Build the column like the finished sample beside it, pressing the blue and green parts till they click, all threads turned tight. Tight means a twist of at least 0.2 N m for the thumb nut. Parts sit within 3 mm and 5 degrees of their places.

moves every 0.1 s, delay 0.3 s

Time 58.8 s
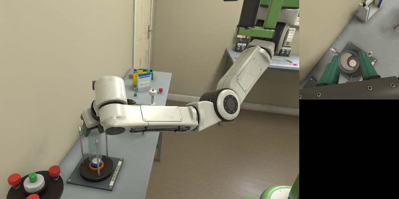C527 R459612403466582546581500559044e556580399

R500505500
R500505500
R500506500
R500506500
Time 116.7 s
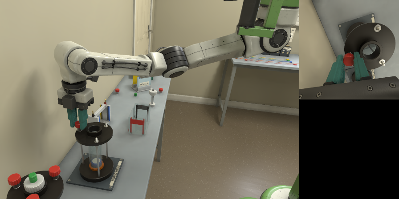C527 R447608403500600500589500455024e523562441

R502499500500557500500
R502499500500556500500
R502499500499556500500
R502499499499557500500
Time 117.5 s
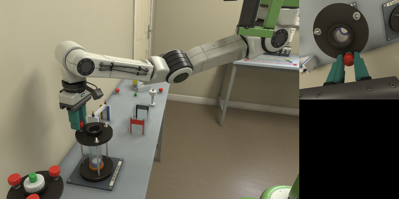C527 R447608404500600500450500414024e526564435

R501499500500534500500
R500499501500520500500
hold
hold
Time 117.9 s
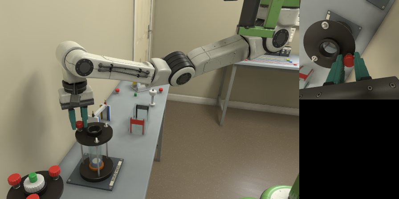C527 R448608403500600500406500465025e526564432

hold
R500499502500502500510
R500499501500502500509
hold
hold
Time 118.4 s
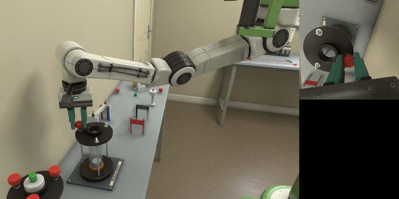C527 R448608403500600500403500476024e526564432

hold
hold
hold
hold
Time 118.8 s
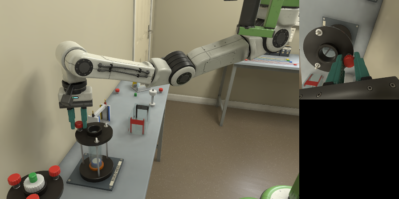C527 R448608403500600500403500477029e526564432

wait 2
Re498500507
Re496500513
Re495499516
Re495498516
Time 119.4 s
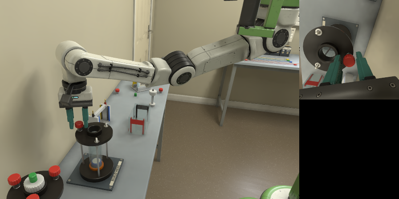C527 R448608403500600500403500477033e526564433

Re495496516
Re495494516
Re494492516
Re495491517
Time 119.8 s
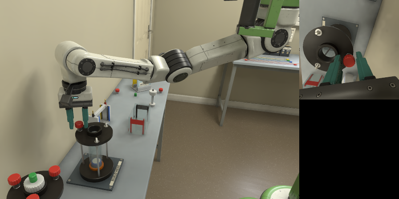C527 R448608403500600500403500477033e524564438

Re495489515
Re495487514
Re495486512
Re496485512
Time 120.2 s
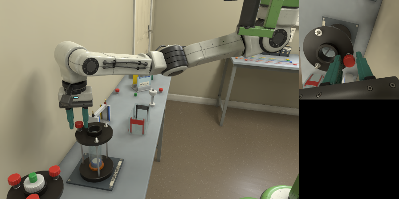C527 R448608403500600500403500478033e522559446

R501499499e496484510
Re496481509
Re496483505
hold
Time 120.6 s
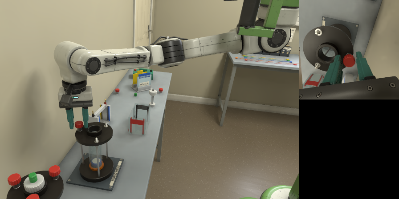C527 R448608403500600500403500478033e519553451

hold
hold
R502490502500499500514
R504483505500497499500
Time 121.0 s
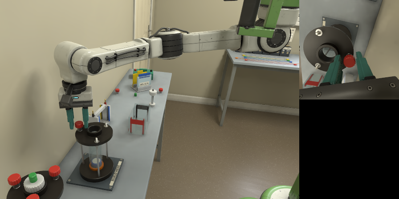C527 R448608403500600500403500478033e519549452

R510485513501492499500
R518494522502486499500e500498539
R526499535503481498500
R532500542504476497500
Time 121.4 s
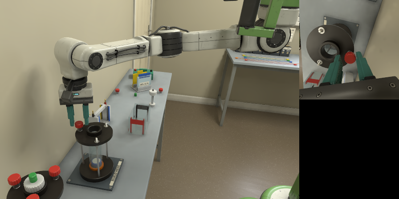C527 R449603404500600500403500475035e518547457

R535500545504474496500
R536500546504473496500e514502554
R535500546504474497500e517500552
R535499546505474497500e519491550
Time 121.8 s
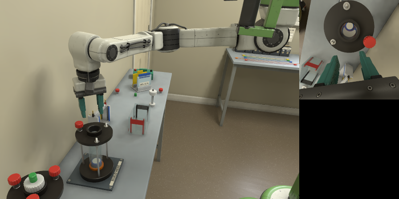C527 R459603420502600505415504447047e520549480

R535499545505473497500e520482547
R535500546505473496500e522484544
R534500546504474496500e525490542
R534500546504474496500e530494543
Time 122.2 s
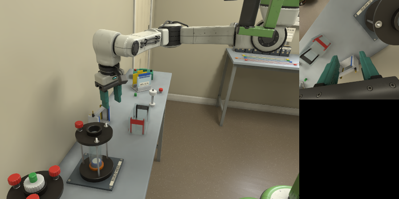C527 R473603439502599513441511420047e527546502

R534500546504473496500e531494539
R534500545504473496500e534494538
R532502545504474496500e536493536
R531505547505474496500e537494533
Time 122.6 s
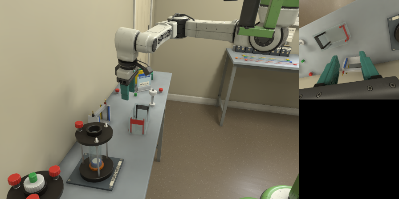C527 R487603459500598519476518405047e538543520

R528507548505474495500e538492530
R526511548505474493500
R523515549505475492500
R520518550505475491500
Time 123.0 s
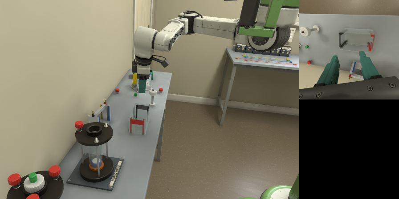C527 R499604479497597525515525404047e554540536

R518519550505475490500
R517520549505475490500e529493513
R517520549505475491500e531498513
R517520550505475491500
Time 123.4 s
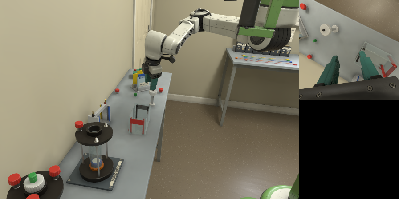C527 R506610498497595530547528416047e565539543

R518521550505476491500
R517520549506476491500
R517520549506475491500
R517520549505475491500e523491505
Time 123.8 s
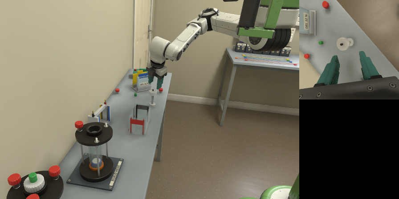C527 R513620522498593537580524445047e581538550

R517520549505475491500e521490504
R516520549505475491500
R515522547505476491500e522506504
R513523545505478492500
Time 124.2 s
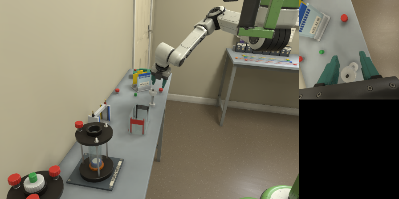C527 R520629543495590543596516478047e591535553

R508525535504483493500e524535501
R503523525503488495500e520539500
R501515512
R499504504501498500500
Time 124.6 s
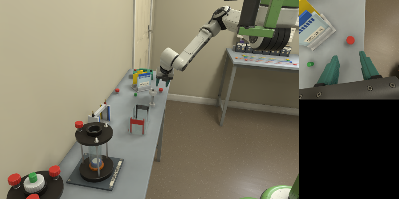C527 R525638563491587548599504512047e599541554

hold
R500500499
hold
hold
